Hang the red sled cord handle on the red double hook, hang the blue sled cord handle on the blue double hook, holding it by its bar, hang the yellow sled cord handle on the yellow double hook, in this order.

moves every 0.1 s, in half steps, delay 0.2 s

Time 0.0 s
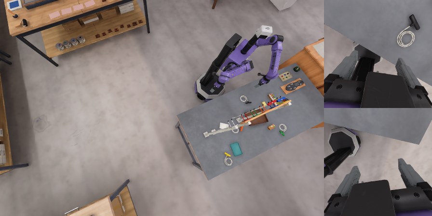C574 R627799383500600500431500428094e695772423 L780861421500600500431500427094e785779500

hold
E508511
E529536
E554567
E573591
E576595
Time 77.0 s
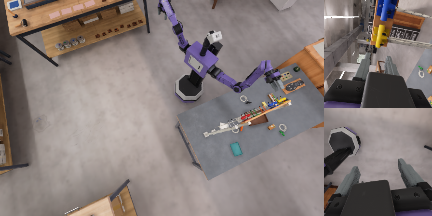C574 R505799601500600500432500573094e541772530 L729743352540510409496600509036e699820392

hold
hold
hold
hold
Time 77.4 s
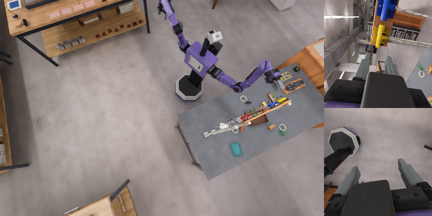C574 R505799601500600500432500573094e541772530 L729743352540510409496600509036e699820392

hold
hold
hold
hold
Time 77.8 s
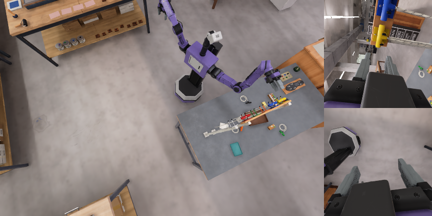C574 R505799601500600500432500573094e541772530 L729743352540510409496600509036e699820392

hold
hold
hold
hold
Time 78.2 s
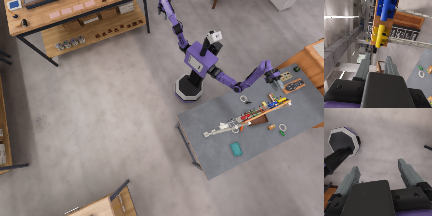C574 R505799601500600500432500573094e541772530 L729743352540510409496600509036e699820392

done
